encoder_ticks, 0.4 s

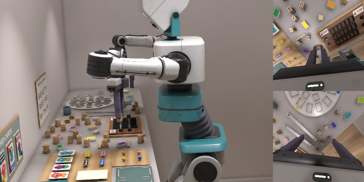R joints 104 82 -95 119 96 -97 -95, 361 -381 944, 0 0 -100, -74 -67 0, 128. L joints 100 34 -91 131 -80 88 -99, 300 100 932, 0 0 -100, -26 -97 0, 17. Torso joints 327. Base. Camera 24 1797 1422, 11 -97 -22, -99 -11 -4
3232,2980,965,3403,3139,948,971,128,3188,2437,1009,3533,1133,3051,923,17,327,0,0,2048

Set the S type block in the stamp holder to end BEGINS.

3233,2980,965,3403,3140,947,971,128,3214,2347,989,3491,1144,3019,1421,12,327,0,0,2048
